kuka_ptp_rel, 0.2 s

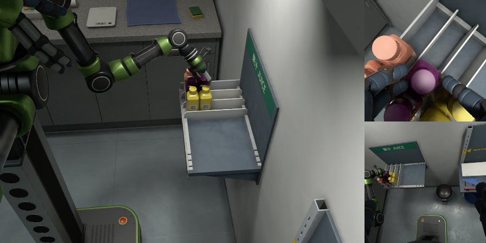R joints 89 90 139 -26 74 -24, 218 -250 1704, 63 20 -75, 11 -98 -17, 126, tips 0 -75 146, 12 74 147, -12 74 147. L joints 17 8 103 33 -80 101, 595 333 1082, 32 22 -92, 54 -84 -1, 44, tips 0 31 145, 12 -30 147, -12 -30 146. Torso joints 823. Base. Camera 400 -858 2090, 6 68 -73, 100 -9 0

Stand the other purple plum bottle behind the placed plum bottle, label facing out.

R: PTP_REL {A1 -0.08, A2 0.00, A3 0.01, A4 -0.07, A5 0.02, A6 0.06}
L: PTP_REL {A1 0.00, A2 0.29, A3 0.70, A4 -0.09, A5 -0.84, A6 0.54}
L: GRIP(46.1)
L: SET_thumb({thumb_x 0.0, thumb_y 4.1, thumb_z 0.9})
L: SET_index({index_x 0.0, index_y -4.8, index_z 0.0})
L: SET_middle({middle_x 0.0, middle_y -4.6, middle_z 0.0})
